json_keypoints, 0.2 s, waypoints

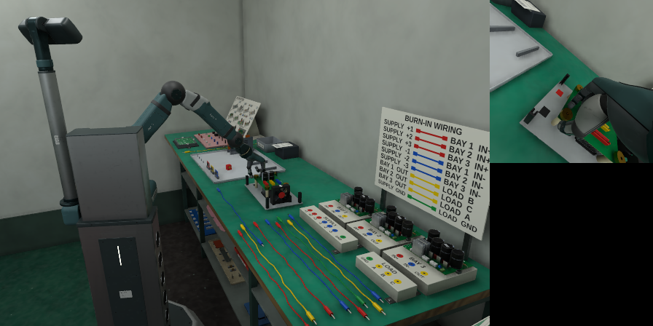R 326 -553 878, 9 2 -100, 29 -96 0, 19, tips 15 23 124, 15 71 126, 6 44 74. Base. Camera -1343 -415 1527, 94 -5 -33, -6 -100 -3
{"arm": {"points": [315.6, -555.9, 997.4, 320.3, -534.5, 877.8, 331.8, -572.0, 878.0], "thumb": [15.1, 22.9, 124.0], "index": [15.3, 70.6, 125.6], "middle": [6.3, 43.6, 74.2]}, "base": [0.0, 0.0, 0.000]}

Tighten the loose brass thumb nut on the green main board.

{"arm": {"points": [332.4, -549.7, 1001.0, 318.1, -536.1, 881.1, 336.7, -570.3, 881.3], "thumb": [15.1, 23.0, 124.0], "index": [15.3, 70.9, 125.5], "middle": [5.8, 43.8, 73.7]}}
